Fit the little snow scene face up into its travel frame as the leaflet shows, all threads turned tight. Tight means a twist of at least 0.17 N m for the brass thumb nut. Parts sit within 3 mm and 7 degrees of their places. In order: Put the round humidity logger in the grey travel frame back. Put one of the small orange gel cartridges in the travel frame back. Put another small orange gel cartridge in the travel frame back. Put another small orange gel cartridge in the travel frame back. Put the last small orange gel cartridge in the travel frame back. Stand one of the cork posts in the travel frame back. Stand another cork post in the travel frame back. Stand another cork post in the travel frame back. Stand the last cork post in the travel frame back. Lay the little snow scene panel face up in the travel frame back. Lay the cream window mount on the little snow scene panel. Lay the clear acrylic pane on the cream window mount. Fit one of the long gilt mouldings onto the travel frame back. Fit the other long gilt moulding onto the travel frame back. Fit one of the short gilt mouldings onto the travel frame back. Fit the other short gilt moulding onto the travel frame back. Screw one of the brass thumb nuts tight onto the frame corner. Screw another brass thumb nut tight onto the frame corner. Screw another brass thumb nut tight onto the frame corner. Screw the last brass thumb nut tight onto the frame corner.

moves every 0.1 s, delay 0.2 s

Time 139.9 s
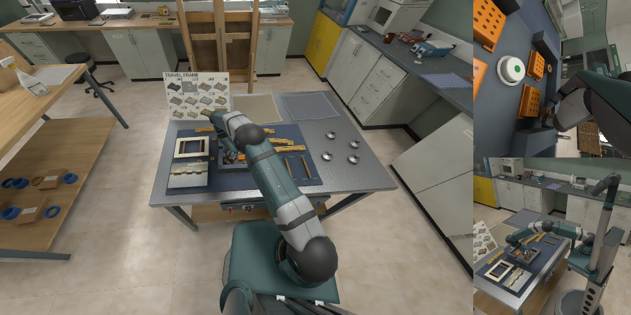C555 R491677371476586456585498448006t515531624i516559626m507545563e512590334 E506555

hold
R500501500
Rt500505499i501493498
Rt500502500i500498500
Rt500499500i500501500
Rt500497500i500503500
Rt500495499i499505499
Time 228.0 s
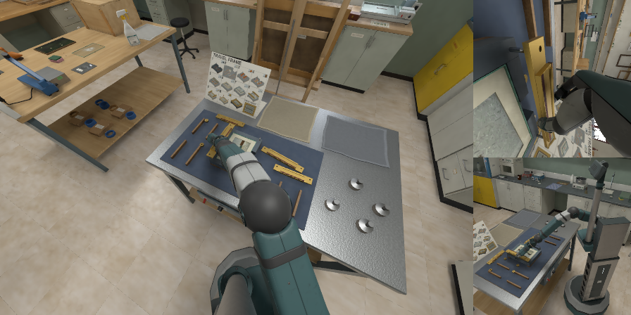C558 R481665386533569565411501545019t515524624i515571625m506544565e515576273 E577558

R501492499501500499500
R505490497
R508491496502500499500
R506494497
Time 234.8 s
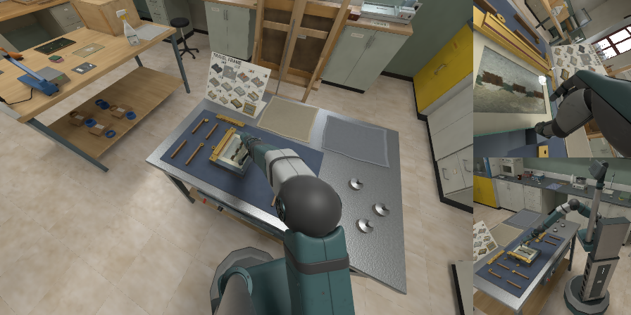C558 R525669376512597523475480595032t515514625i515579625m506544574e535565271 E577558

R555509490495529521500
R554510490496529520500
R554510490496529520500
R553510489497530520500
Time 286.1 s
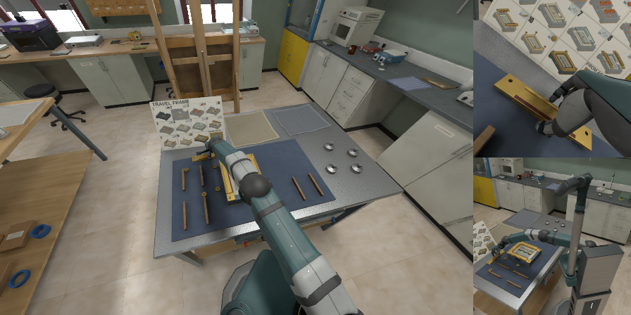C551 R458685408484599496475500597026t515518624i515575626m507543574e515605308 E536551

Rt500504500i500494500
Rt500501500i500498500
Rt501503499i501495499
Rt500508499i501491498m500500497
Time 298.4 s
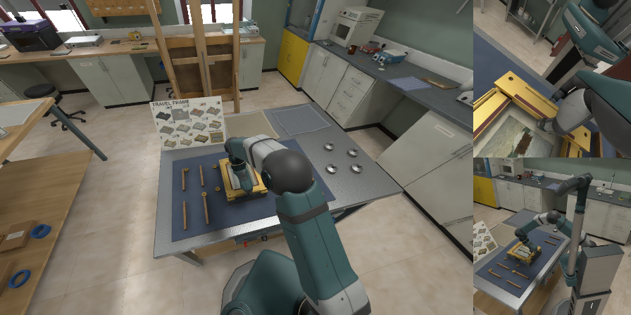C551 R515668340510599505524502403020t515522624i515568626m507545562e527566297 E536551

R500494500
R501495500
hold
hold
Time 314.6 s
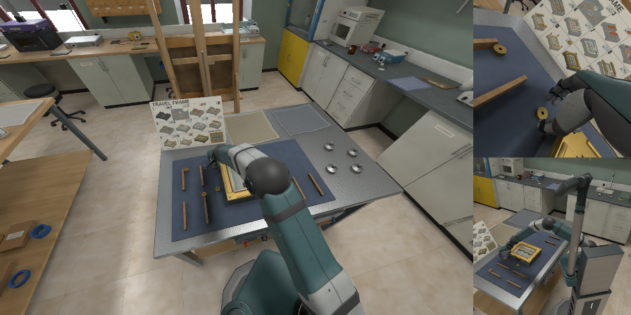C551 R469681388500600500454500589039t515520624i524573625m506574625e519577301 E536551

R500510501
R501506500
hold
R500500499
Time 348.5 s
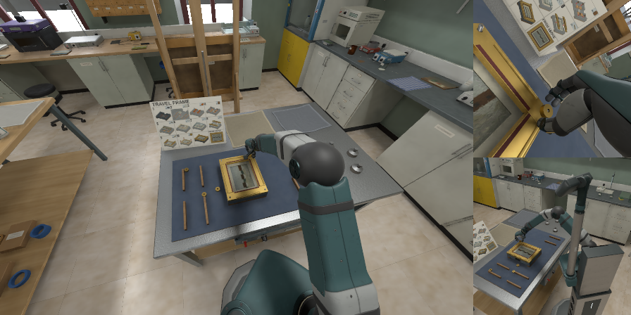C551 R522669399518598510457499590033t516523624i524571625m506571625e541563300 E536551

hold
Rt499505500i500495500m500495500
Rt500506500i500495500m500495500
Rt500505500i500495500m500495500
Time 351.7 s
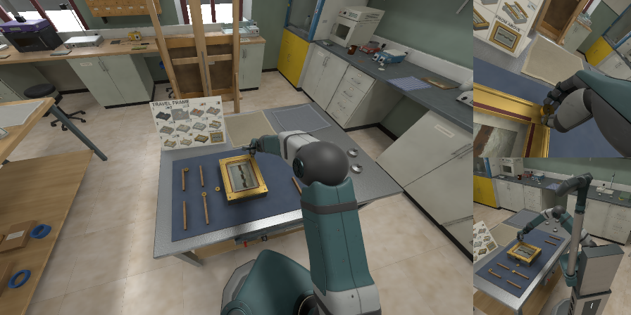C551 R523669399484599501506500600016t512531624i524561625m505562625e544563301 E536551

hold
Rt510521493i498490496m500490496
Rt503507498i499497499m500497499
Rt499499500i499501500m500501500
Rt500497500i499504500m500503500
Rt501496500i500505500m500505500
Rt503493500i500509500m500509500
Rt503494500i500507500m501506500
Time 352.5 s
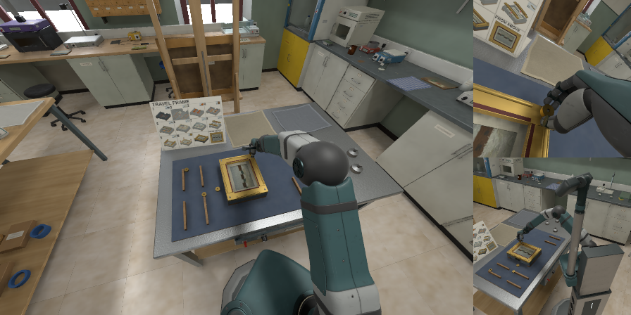C551 R523669399484599501507500600023t512527624i524565625m505565625e544563301 E536551

Rt502497500
hold
hold
hold
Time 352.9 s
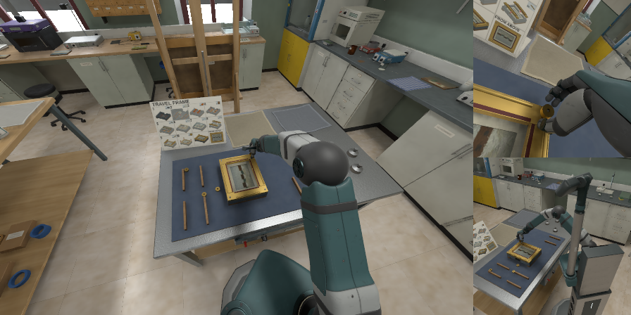C551 R523669399484599501507500600035t514522624i524572625m506571625e544563301 E536551

hold
R499499500501491493500
R498499499503482487500
R497500499504479485500
R497500499504478484500
R497500499504478484500
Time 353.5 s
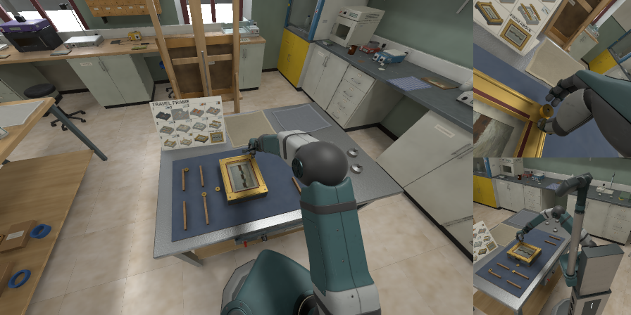C551 R523669399501600504482497598035t515522624i524572625m506571625e543563300 E536551

R498501499505479484500t499500500
R498501498505479485500
R497500498504481485500
R498500499502488491500
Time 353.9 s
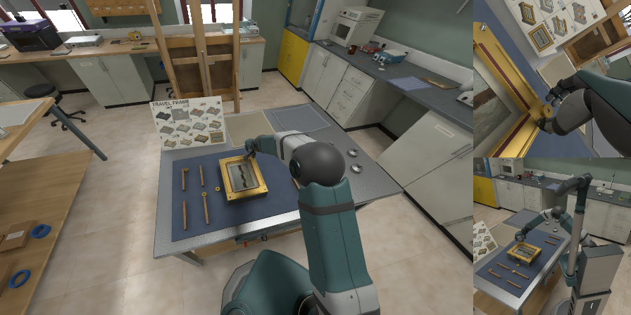C551 R523669399520597513455498589033t516524624i524572625m506571625e541563300 E536551

Rt499503501i500496501m500496501
hold
R500500500500500500500t500504500i500495500m500495500
Rt500506500i500493500m500494500
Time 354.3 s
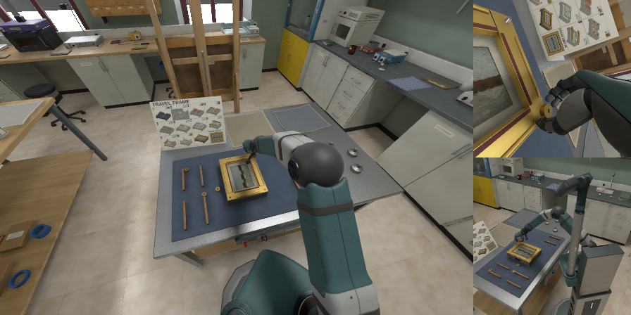C551 R522669399526595517445500584027t515526625i524568626m506568626e541563300 E536551

Rt500506500i500494500m500494500
Rt500500499i500494500m500495500
Ri500498499m500494499
R500500500t501513497i499494498m500495498
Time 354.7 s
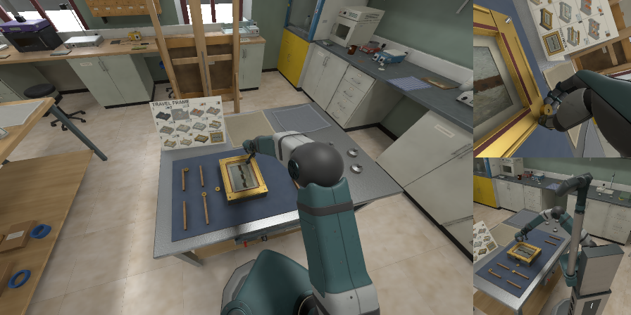C551 R522669399526595517445500584020t515527625i524563626m506563626e541563300 E536551

Rt502524493i498490497m499492496
Rt503532489i498487495m499489494
R500500500500501501500t503530489i498486495m499488494
R501499501497507505500t503529489
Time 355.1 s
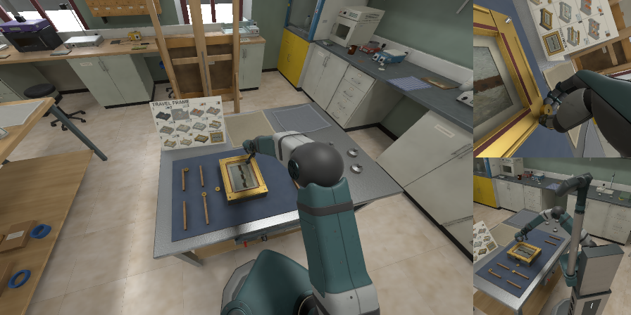C551 R522669399526595517445500584017t515529624i524562626m506561625e541563300 E536551

R501499502494514510500i498485495
R502499502494519513500
R502499502494521515500
R502499501495522515500
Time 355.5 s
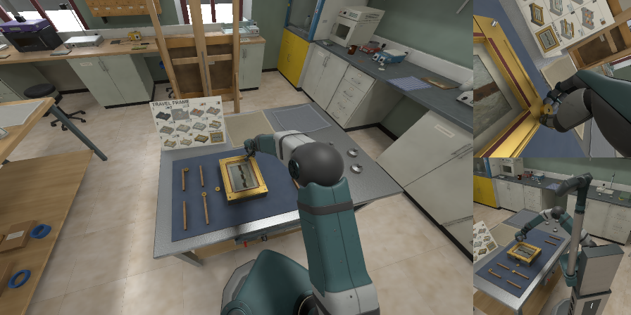C551 R523669399513599505465500594016t512530624i525561625m506561625e542564300 E536551

R503499501497522515500
R503499501498520514500t510528489i497488495
R503500500499518512500
R502500500500511508500
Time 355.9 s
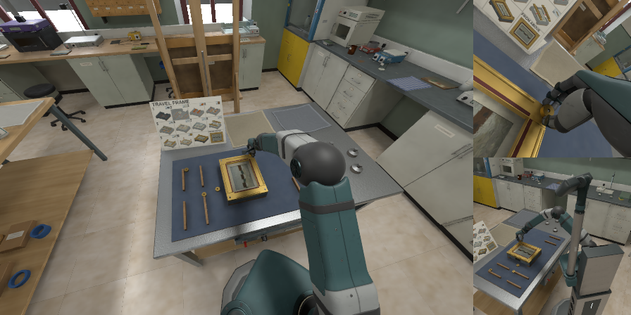C551 R523669399492600500494500600014t508531624i525559625m506561625e543564301 E536551

Rt514527490i496488495m500487494
hold
hold
Rt516527490
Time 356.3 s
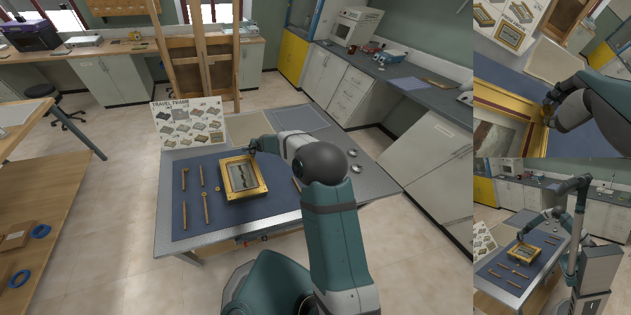C551 R523669399488599500501500600015t508531623i524560625m507561625e543564301 E536551

hold
hold
Rt516528489i497486494
hold
Rt517528489
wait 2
Rt518528488i497485494
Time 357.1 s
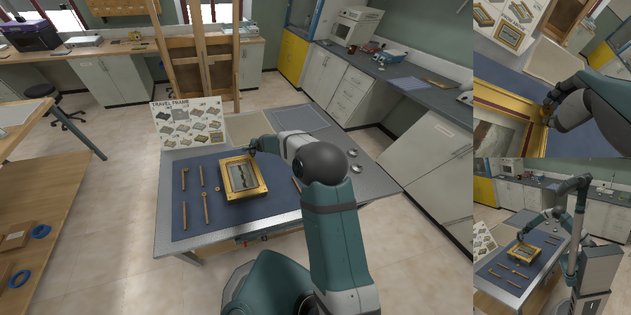C551 R523669399488599500501500600015t510531624i524561625m507561625e543564301 E536551

hold
hold
R498499500t514522493i497488496m499490496
Rt505508499i499496499m500497499
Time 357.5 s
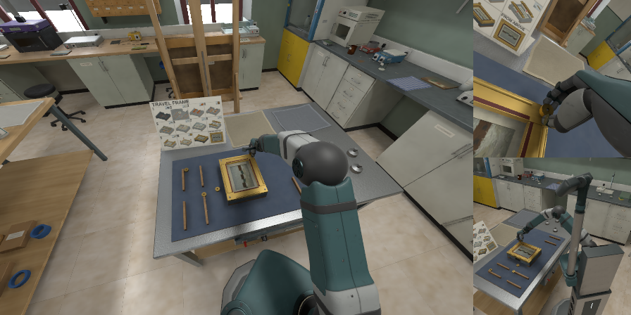C551 R523669399488599500501500600015t511531624i524561625m507561625e543564301 E536551

Rt500499500i500501500m500501500
Rt500497500i500503500m500503500
R499500500t501496500i500505500m500505500
R500500500t503492500i500509500m500510500
Rt504494500i500507500m500508500
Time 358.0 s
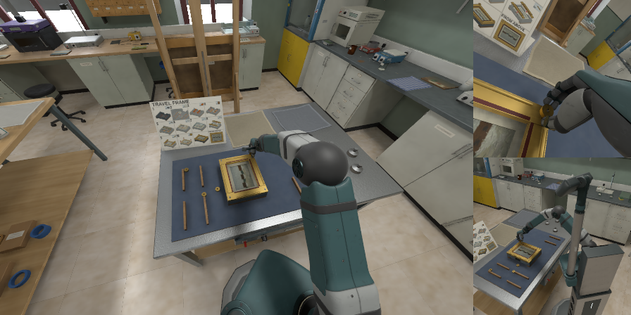C551 R523669399487599501501500600021t510527624i524563625m507564625e543564301 E536551

Rt504497500m500504500
Rt502500500
Rt501501500
hold
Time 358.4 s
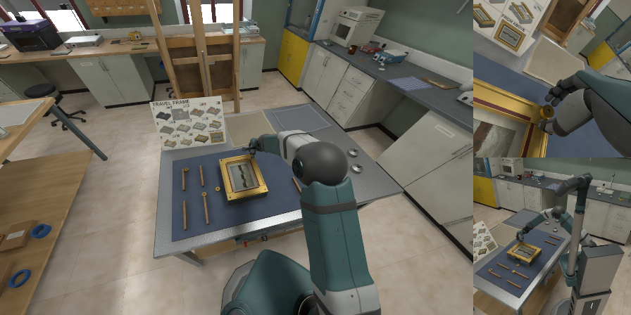C551 R523669399488599500501500600035t514522624i524571625m507572625e543564301 E536551

hold
R499500499502491493500
R498500499504481487500
R497500499505477484500
R497500499506478484500
R498501498506478484500
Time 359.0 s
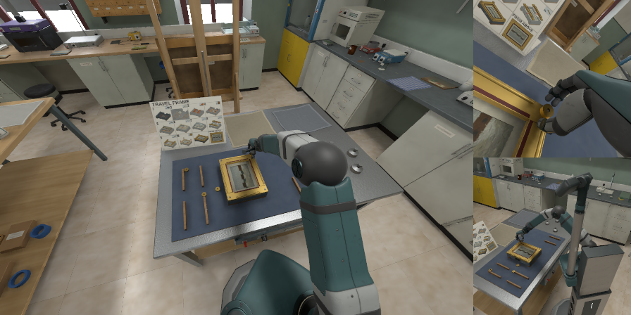C551 R523669399503600504479497598034t515522624i524571625m507572625e543563300 E536551

R498501498506478483500
R498501498506478483500
R498501498506479484500
R499501498503487490500t499497501
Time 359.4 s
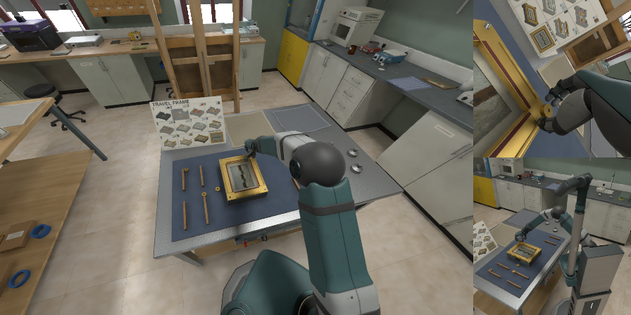C551 R523669399524596518448497585032t516525624i524571625m507572625e541563300 E536551

Rt500503500i500495500m500495500
Rt500505500
R500500500500500500500t500505500i499495500m500495500
Rt500504500i499495500m500495500
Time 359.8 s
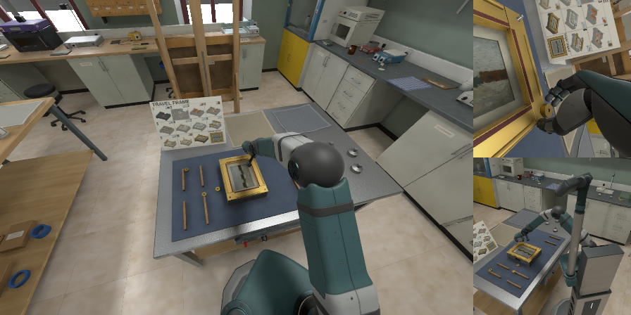C551 R522669398530592523438500579030t515524624i524569625m507569625e541563299 E536551

Rt500504500i500495500m500495500
Rt500499500i500495500m500495500
Rt500499500m500495500
Rt501507498i499497499m500498499
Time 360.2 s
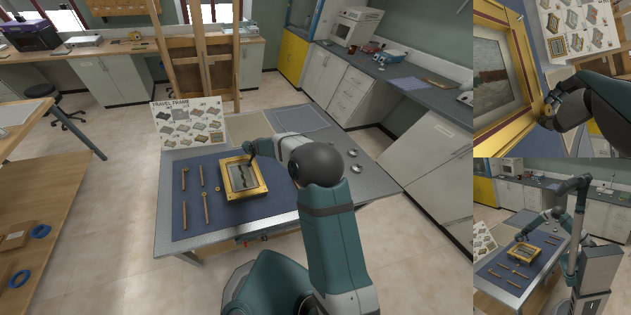C551 R522669399530592524438500579021t515526625i524563626m507562626e541563299 E536551

Rt502519495i499493497m499495497
Rt503528491i498488496m499490495
R500500500500501501500t503528490i498486495m499489495
R501500501496507505500i498485495m499488495
R502500502493514510500
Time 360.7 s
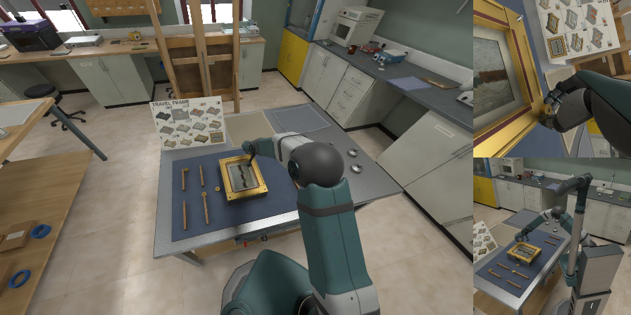C551 R522669398530593523439500579018t515530624i523563626m506561625e540563299 E536551

R502499503492519513500
R503499503492521515500
R503499502493522515500
R503499502495522515500t506524492i498488496m500491496
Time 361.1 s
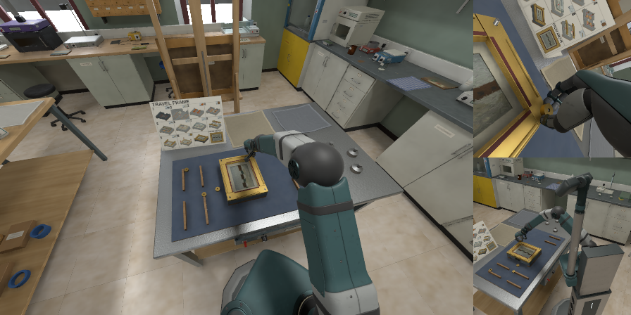C551 R523669399514599505464500593016t512530624i524562625m505561625e542564301 E536551

R503499501497521514500t508525491i498488496m500490496
R503500501498518512500t510527490i497488495m500489495
R502500500499510507500
R501499500500504503500t512526490
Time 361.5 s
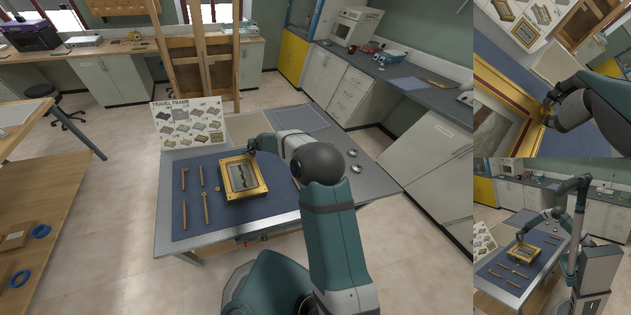C551 R523669399495600499491500600015t509531624i524561625m505561625e543564301 E536551

hold
hold
Rt514526490i497487495
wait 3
Rt515526490i497486495
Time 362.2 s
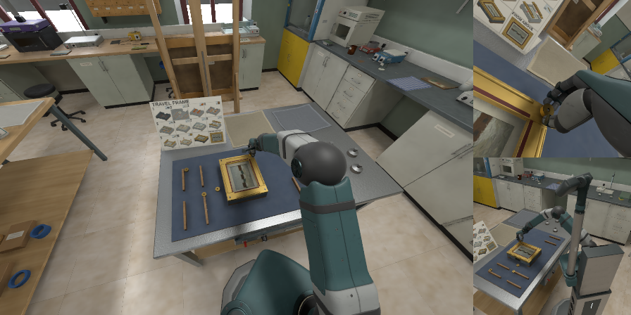C551 R523669399494600499492500600015t509531623i524561625m505561625e543564301 E536551

hold
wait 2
Rt515527490
hold
hold
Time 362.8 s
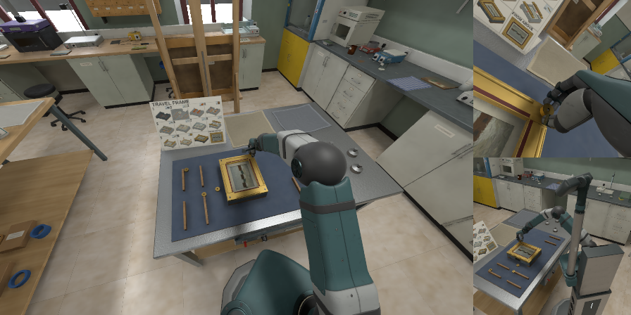C551 R523669399494600499492500600015t511531624i524561625m505561625e543564301 E536551

Rt512521493i498489496m500491496
Rt504507499i499496499m500497499
Rt500499500i500501500m500501500
Rt500497500i500503500m500503500
Rt501496500i500505500m500505500
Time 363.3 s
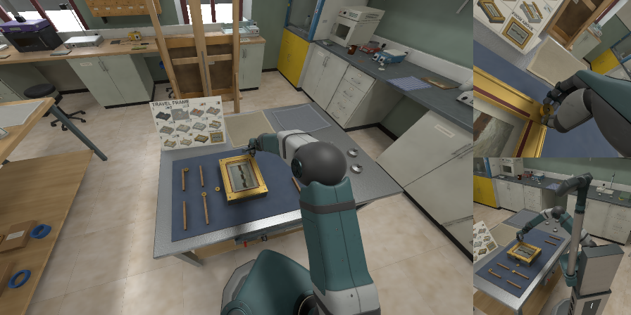C551 R523669399494600499492500600017t511530624i524562625m505562625e543564301 E536551

Rt503492500i500510500m500510500
Rt504494500i499507500m501507500
Rt503497500
Rt502500500
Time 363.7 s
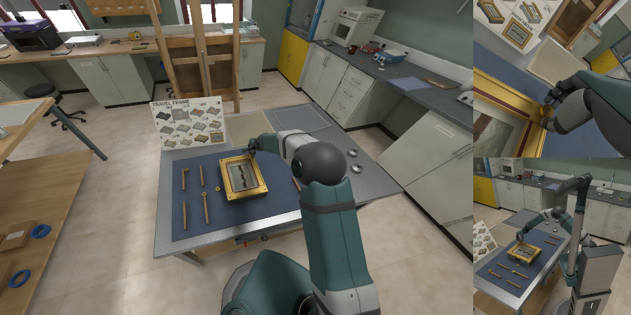C551 R523669399494600499493500600034t513522624i524571625m506571625e543564301 E536551

hold
hold
R500493500
R499484499t500498500i500502500m500503500
R494476493500498500500
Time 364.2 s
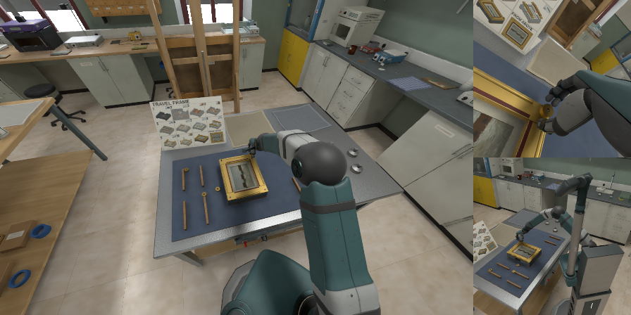C551 R523668399494600499493500600034t515522624i524571625m506571625e543563300 E536551

R486475486500496499500i500502500
R476486476500494499500
R468499467500492499500
R463505463500490499500
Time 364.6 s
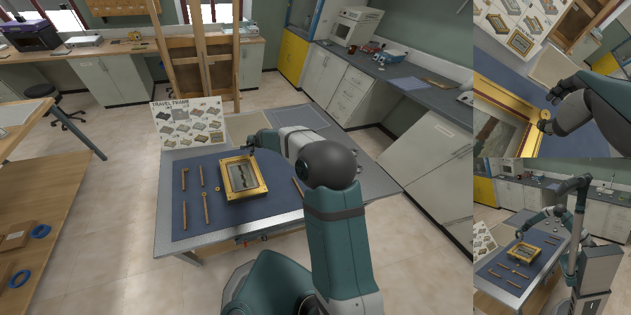C551 R517660393495600499487500599039t514520624i524574625m506574625e541557295 E536551

R462506462500489498500
R462506462500489499500
R462506462500490499500
R461507462500489499500
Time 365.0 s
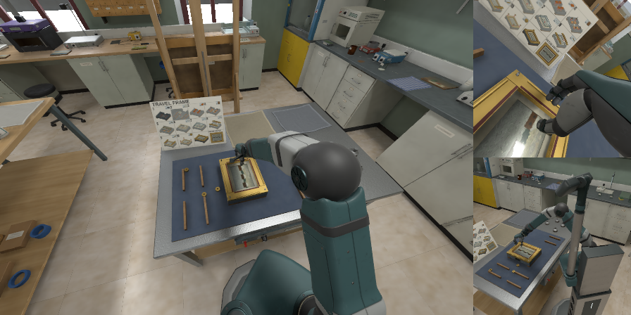C551 R500662375497600500471500596039t514520624i524574625m506574625e536552288 E536551

R461507462500488499500
R461508462500488499500
R463509463500489499500
R470517470500491499500
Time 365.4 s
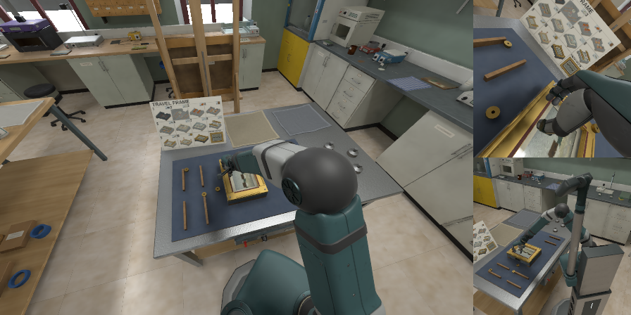C551 R486665361499600500457500590039t514520624i524574625m506574625e530549282 E536551

R478526479500494500500
R487532488500497500500
R494531495
R498520498
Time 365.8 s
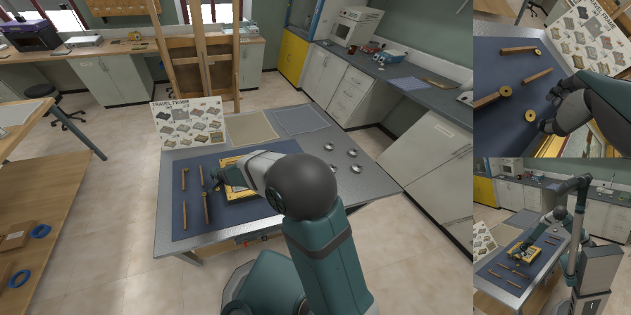C551 R477677352500600500448500585039t514520624i524574625m506574625e523553283 E536551

R499507499500500500500
R500500499
hold
R500501500
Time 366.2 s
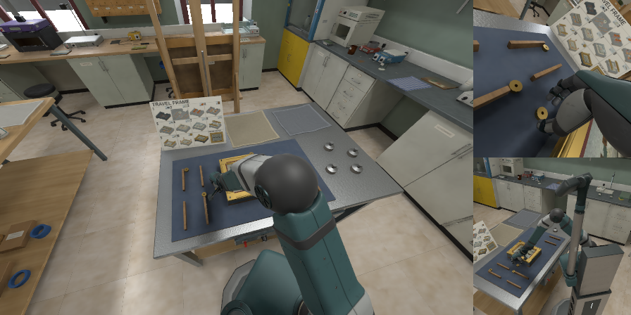C551 R476680352500600500448500585039t514520624i524574625m506574625e521556286 E536551

R500506500
R500511500
R500512500
R500510500
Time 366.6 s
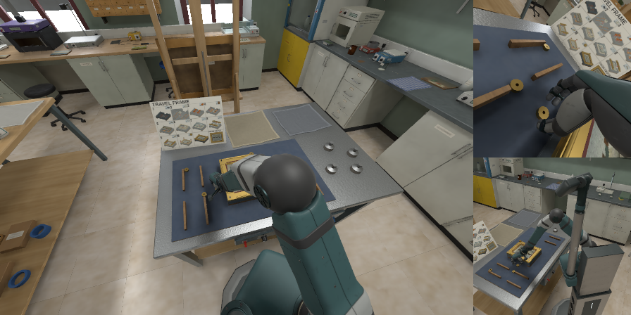C551 R476683352500600500448500585039t514520624i524574625m506574625e521557287 E536551

R500506500
hold
hold
Rt501505500i500495500m500496500
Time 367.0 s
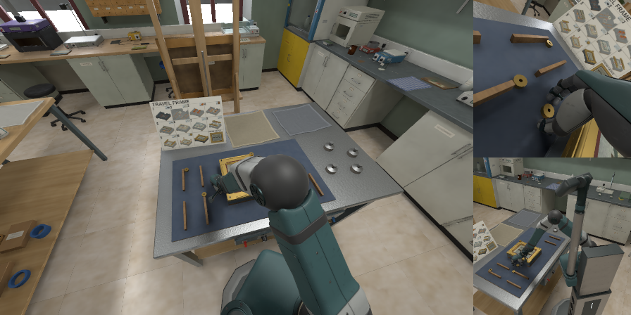C551 R476686352500600500448500585039t514520624i524574625m506574625e520559288 E536551

hold
Rt500505500i500495500m500496500
Rt500504500i500495500m500496500
Rt500503500i500495500m500496500
Rt500503500i500495500m500496500
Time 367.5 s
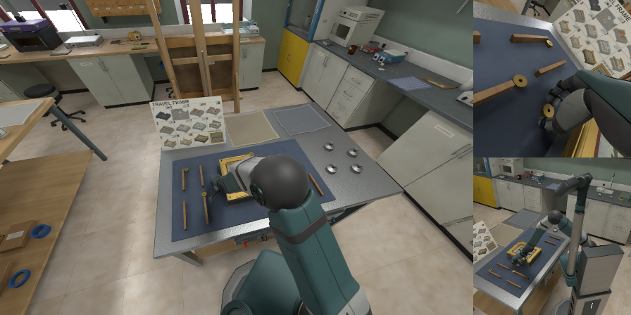C551 R476686352500600500448500585027t515526624i524567625m506569625e520559288 E536551

Rt500504500i500495500m500496500
Rt500504500i500495500m500496500
Rt500499500i500499500m500496501
Rm500496501
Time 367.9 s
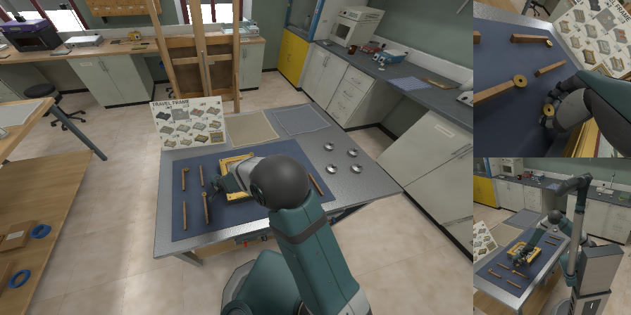C551 R476686352500600500448500585020t515528625i524563626m506564625e520559288 E536551

Rt501504499i500497499m500500499
Rt501510498i499494498m500499498
Rt501511498
Rt500509498i499495499m500498499
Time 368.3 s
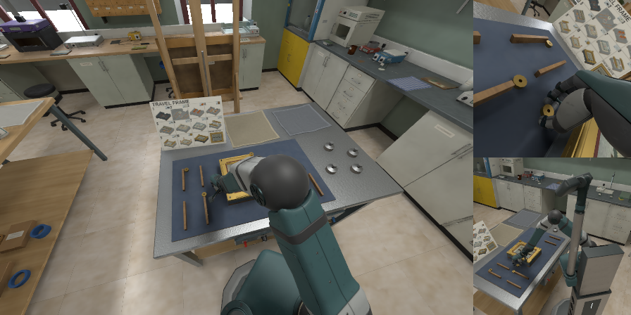C551 R476686352500600500448500585019t515528624i524562626m506563625e520559288 E536551

Rt501508498
Rm500497499
Ri499494498
R500497500t501508498
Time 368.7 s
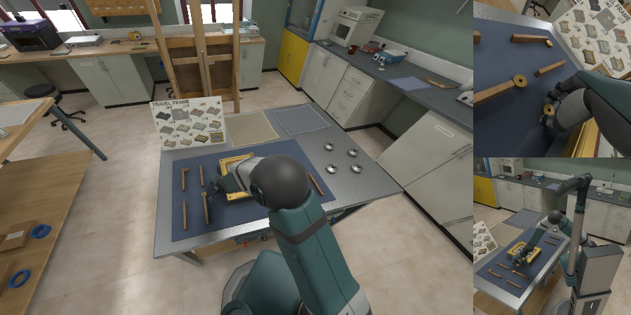C551 R476686352500600500448500585018t515529624i524562626m507563625e520559288 E536551

R501481499
R502463498t501509498
R508457491t502510498
R515461484500501500500m500496499
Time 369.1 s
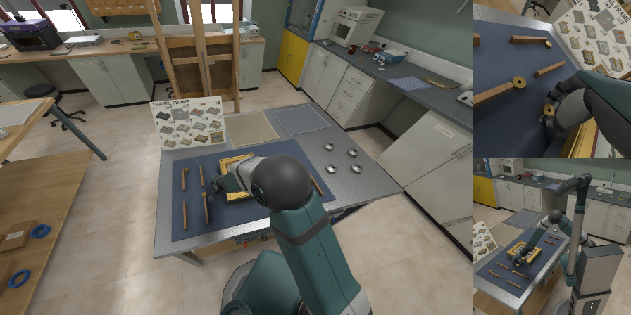C551 R477678351500600500448500585018t515529624i524561626m507563625e522554284 E536551

R523473477499502500500i499494498
R529482471499503500500t501510497i499493498
R531488468498504500500
R529490469498503500500
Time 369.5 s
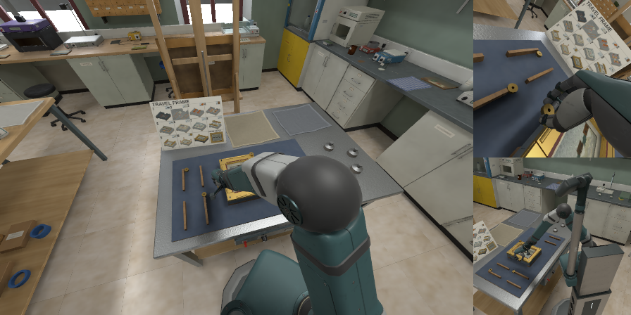C551 R485665342500600500450500587018t515529624i524561626m507563625e530543273 E536551

R519494481499502500500
R508498493
R501501500
hold
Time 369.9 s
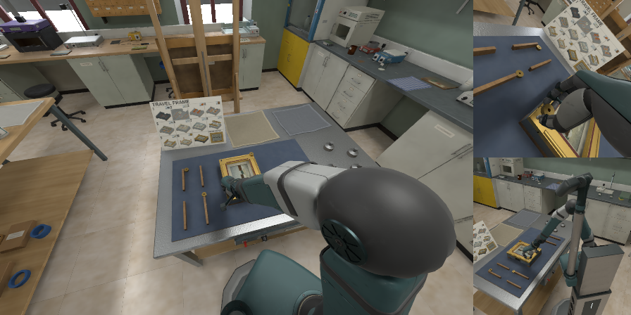C551 R493662333499600499453501588018t515529624i524561626m507563625e535538266 E536551

hold
R500505500500499499500
R500510501500498499500
R499511501
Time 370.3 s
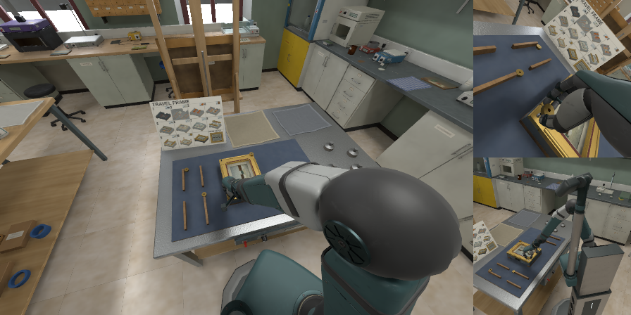C551 R493663334500600498452501588018t515529624i524561626m507563625e535538267 E536551

R500508500
R500507500t502511497m499496498
R501507500
R500504500
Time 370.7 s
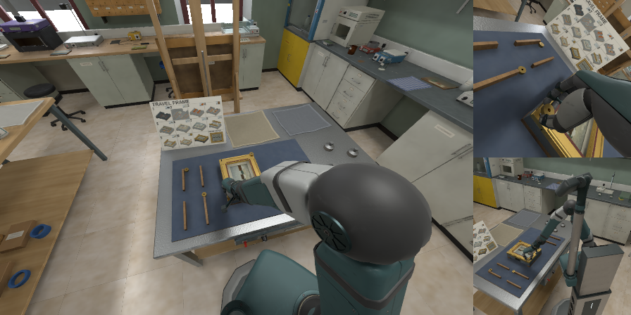C551 R493667334501600499452502587018t515529624i524561626m507563625e533540270 E536551

hold
hold
R500500500502500501500t501508498i499495499m500498499
R500500500504500502500t500503500i500498500m500499500
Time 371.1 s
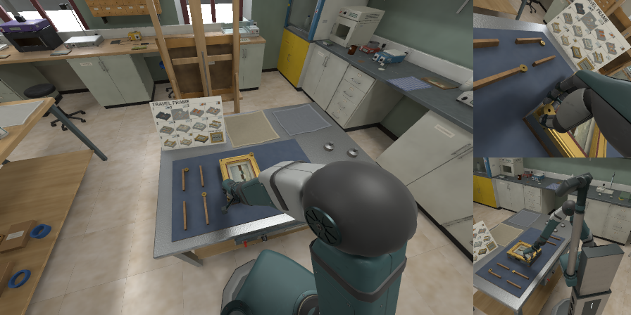C551 R493668334501600499452502587018t515529624i524561625m506562624e533541270 E536551

R501498500506500503500t500499500i500501500m500501500
R501496500508500504500t500497500i500504500m500503500
R500494501510500505500t500496500i500506500m500506500
R499493502510500505500t500491499i500513499m500510500
